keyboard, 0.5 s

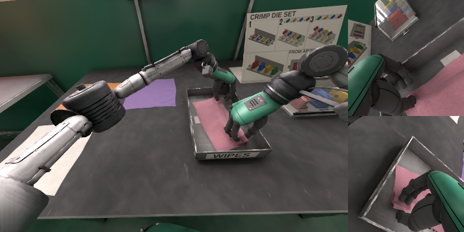R 189 311 206, 16 99 0, -99 16 -1, 17, tips 15 31 125, 23 62 126, 6 63 126, -10 40 66, -22 40 59. L 185 312 400, 10 100 0, -100 10 -1, 19, tips 15 -30 125, 24 -64 125, 6 -64 126, -10 -40 66, -22 -40 59. Base. Head 12 28. Camera 339, -5 72 70, 100 7 0

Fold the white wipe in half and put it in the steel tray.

R> a9 r42 j7 little 1 0 1 L> a9 r42 j5
